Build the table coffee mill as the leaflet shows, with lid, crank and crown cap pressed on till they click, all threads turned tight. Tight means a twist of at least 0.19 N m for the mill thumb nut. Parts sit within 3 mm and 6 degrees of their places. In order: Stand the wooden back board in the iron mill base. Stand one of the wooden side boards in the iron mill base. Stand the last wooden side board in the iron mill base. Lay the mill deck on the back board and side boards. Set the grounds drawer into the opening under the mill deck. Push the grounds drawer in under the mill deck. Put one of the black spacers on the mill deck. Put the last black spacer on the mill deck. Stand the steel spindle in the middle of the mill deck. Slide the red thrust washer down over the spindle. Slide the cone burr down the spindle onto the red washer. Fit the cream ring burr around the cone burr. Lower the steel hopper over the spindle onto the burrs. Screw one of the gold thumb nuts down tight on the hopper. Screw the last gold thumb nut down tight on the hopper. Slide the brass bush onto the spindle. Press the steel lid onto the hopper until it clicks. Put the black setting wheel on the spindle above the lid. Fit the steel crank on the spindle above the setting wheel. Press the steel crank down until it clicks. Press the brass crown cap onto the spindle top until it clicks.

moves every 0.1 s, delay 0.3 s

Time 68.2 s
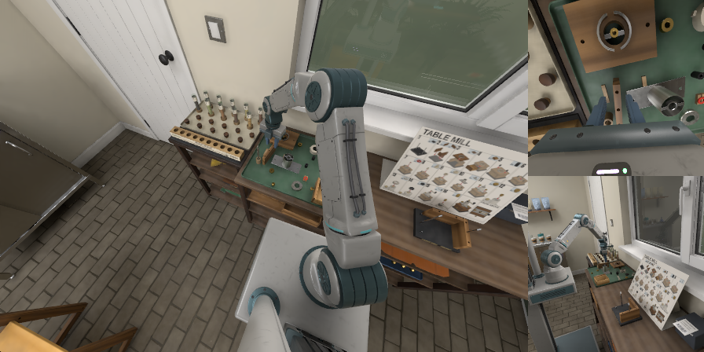C560 R508672396501600500586499448034e534558331

R497502494
R494504487
R493508484500501500500
R494512485
R496517490
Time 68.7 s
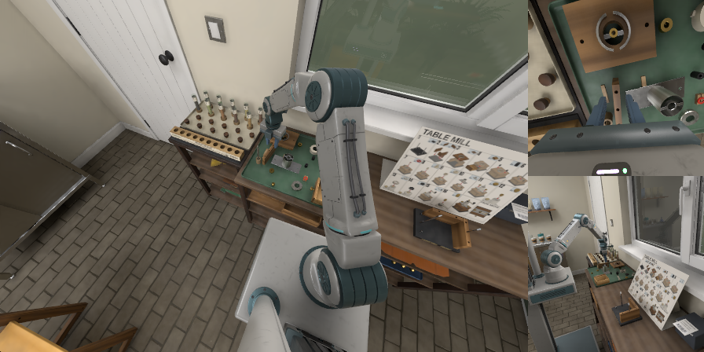C560 R508672395501600500586499448034e534558331

R498520495
R500518499
R501513500
R500506500
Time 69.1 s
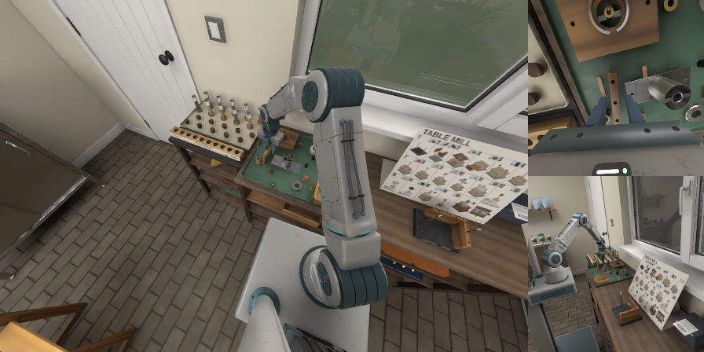C560 R506675390501600500585500448034e532557330

hold
R500500500
hold
hold
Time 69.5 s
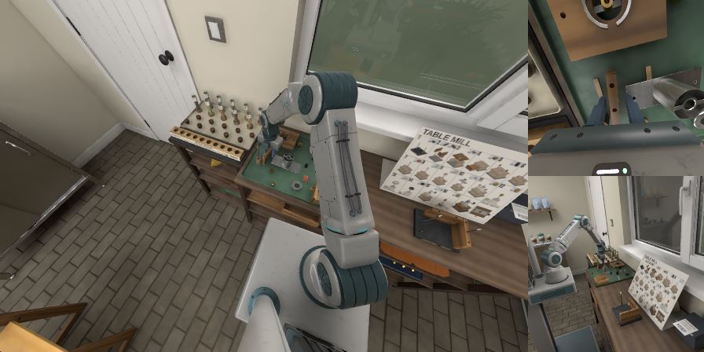C560 R506682389500600500585500448034e531561332

R500500500500500500466
hold
hold
hold
R501496500
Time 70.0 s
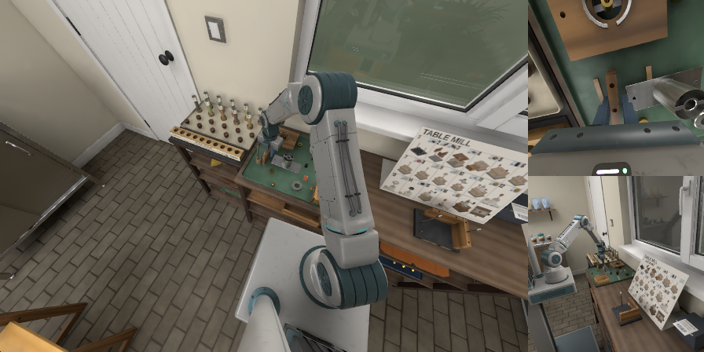C560 R505682389500600500585500448013e531561332

R503488499
R508476496
R516466491
R524456486500499500500
R530449482
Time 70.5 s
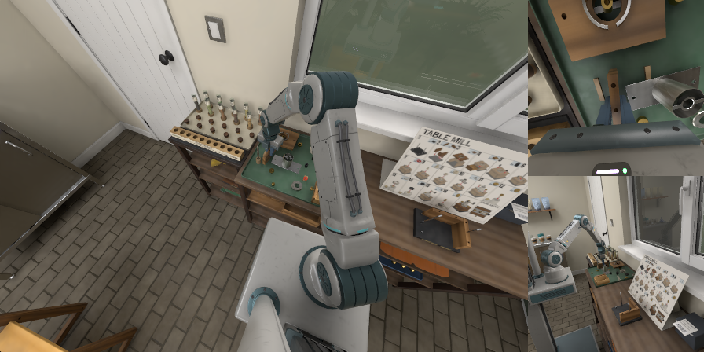C560 R506680389501600500585499448013e531559331

R536448479
R542452476499499501500
R549463472499498501500
R555474469
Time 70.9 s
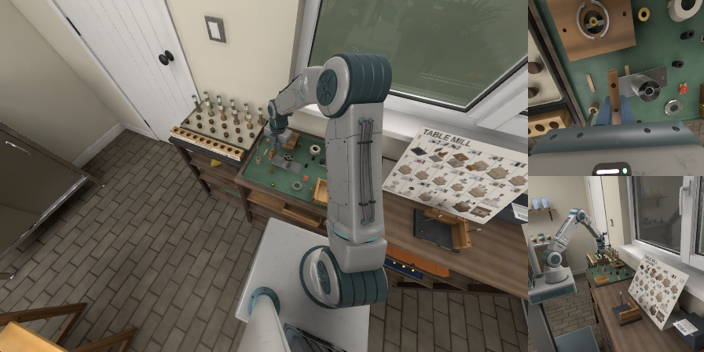C560 R515664384501600500586500448013e538546322

R558486467500498500500
R560494467
R561499467
R561500466499499500500
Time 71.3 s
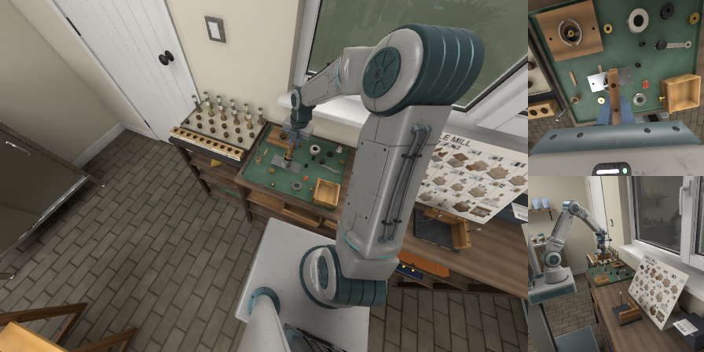C560 R533648374500600500587500450013e548533307

R560500466499498500500
R560500466500498500500
R560500467500498499500
R560500467500498499500e521496481
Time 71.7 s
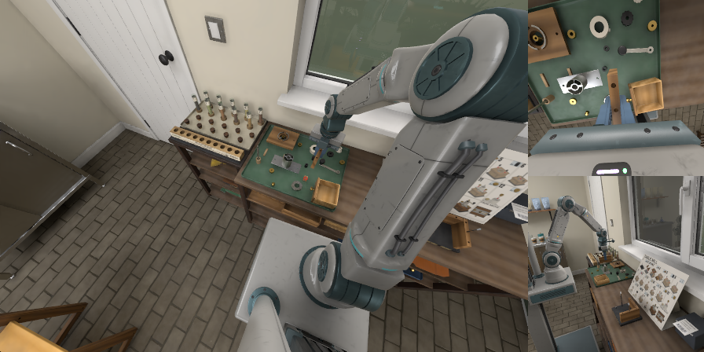C560 R558647360500600500588500452013e557527296

R560500467
R560500466500499500500
R560500466500498500500
R560499467
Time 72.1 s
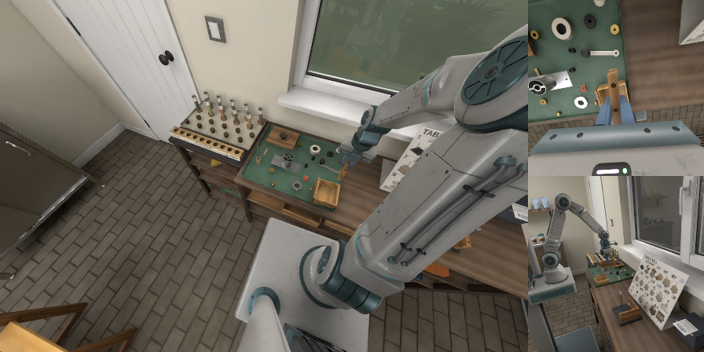C560 R583647347500600500589500455013e565525287

R560500467500498500500
R560500467
R560500467
R560500467500499499500
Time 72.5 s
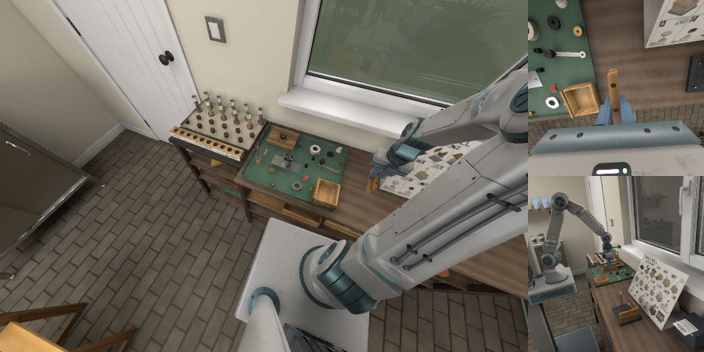C560 R607647333500600500590500457013e573525281

R560501467500498500500
R559502468
R556504470500499500500
R550506473500499499500
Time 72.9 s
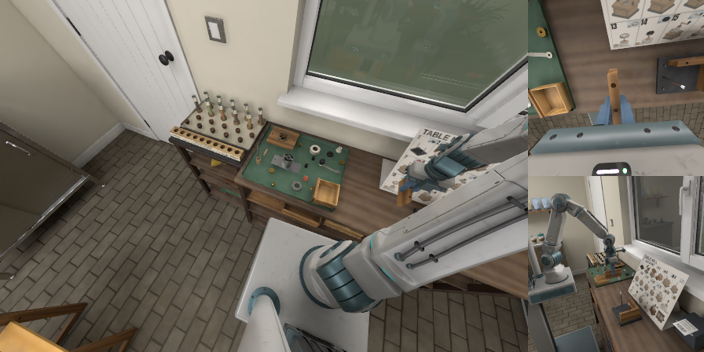C560 R628647321500600500591500458013e583527277

R542506477
R534506481
R526504486
R518503490
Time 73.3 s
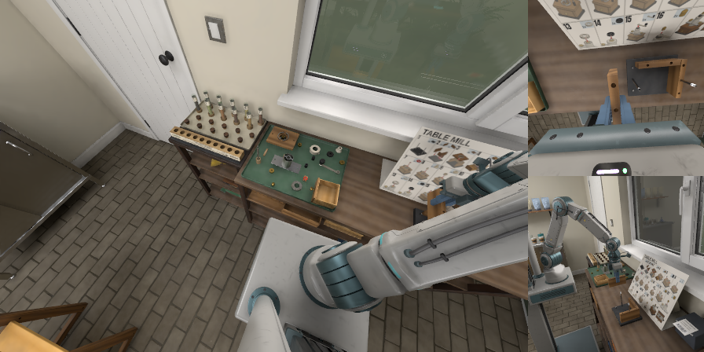C560 R654649307499600500592501460013e595533274

R511502494
hold
hold
R500499500500499500500
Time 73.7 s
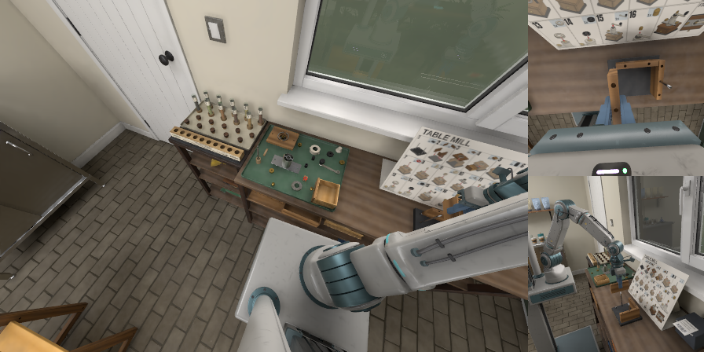C560 R665651301500600500592500460013e602537272

hold
R500500500
hold
hold
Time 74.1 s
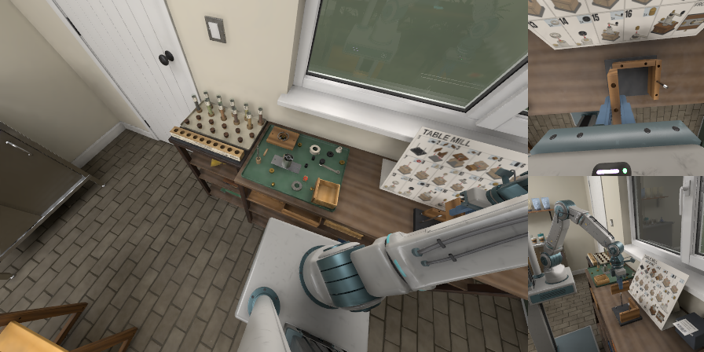C560 R667651300500600500592500461013e603537272

hold
R497500503
R494501505499501499500
R492502506
R494502505
